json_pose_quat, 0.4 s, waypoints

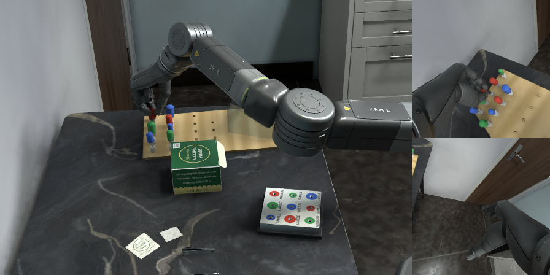R 565 -148 236, 0 0 -100, 100 0 0, 96, tips 15 -12 123, 21 106 124, 4 106 125, -13 107 122, -28 104 102. L 780 317 78, 4 0 -100, -100 -9 -4, 3, tips 15 -37 124, 24 -53 126, 6 -56 125, -10 -41 57, -22 -41 52. Camera 63 1330 796, 42 -73 -55, -88 -47 -5
{"right": {"position": [0.565, -0.148, 0.236], "rotation": [0.001, -0.707, -0.707, 0.002], "gripper": 0.096, "thumb": [0.015, -0.012, 0.123], "index": [0.021, 0.106, 0.124], "middle": [0.004, 0.106, 0.125], "ring": [-0.013, 0.107, 0.122], "little": [-0.028, 0.104, 0.102]}, "left": {"position": [0.780, 0.317, 0.078], "rotation": [0.014, -0.737, 0.676, -0.014], "gripper": 0.003, "thumb": [0.015, -0.037, 0.124], "index": [0.024, -0.053, 0.126], "middle": [0.006, -0.056, 0.125], "ring": [-0.010, -0.041, 0.057], "little": [-0.022, -0.041, 0.052]}}

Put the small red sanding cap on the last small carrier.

{"right": {"rotation": [0.001, -0.708, -0.706, 0.001]}, "left": {"position": [0.785, 0.318, 0.078], "rotation": [0.018, -0.743, 0.669, -0.015], "gripper": 0.000, "thumb": [0.015, -0.043, 0.122], "index": [0.023, -0.049, 0.124], "middle": [0.006, -0.052, 0.123], "ring": [-0.010, -0.044, 0.056], "little": [-0.021, -0.041, 0.051]}}
